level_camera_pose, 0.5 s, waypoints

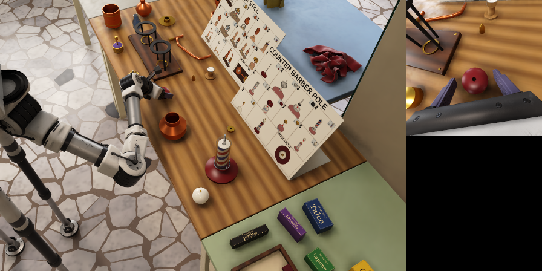R -154 1157 1101, 42 73 54, 79 0 -61, 83. Base. Camera 1180, 1 80 60, 100 -2 0
R462789525542573554579500439083 B500500500

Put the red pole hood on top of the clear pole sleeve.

R462790526542574553578500438043
